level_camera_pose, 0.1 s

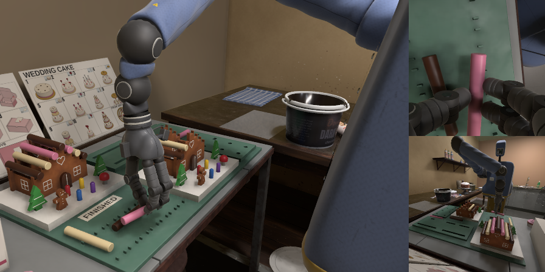R -113 434 701, 12 99 -10, 73 -16 -66, 12, tips 0 -18 177, 15 16 179, -15 16 178. Camera 503, 1 36 93, 100 -4 0
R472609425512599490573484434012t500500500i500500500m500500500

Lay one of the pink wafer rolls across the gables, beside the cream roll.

R472600426510599490564485424000t500505498i500496499m500496499
